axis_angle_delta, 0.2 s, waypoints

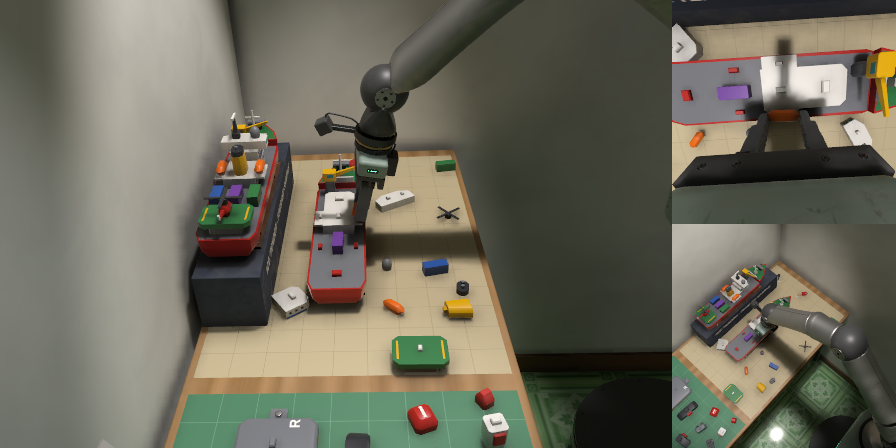R 676 -49 89, 20 -3 -98, 2 -100 4, 41. Camera 661 850 649, 6 -83 -55, -100 -3 -6

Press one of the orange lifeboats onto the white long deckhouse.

position: 0.1 -0.1 -0.6; rotation: -0.28 -0.05 -0.96 0.2; gripper: 3.3
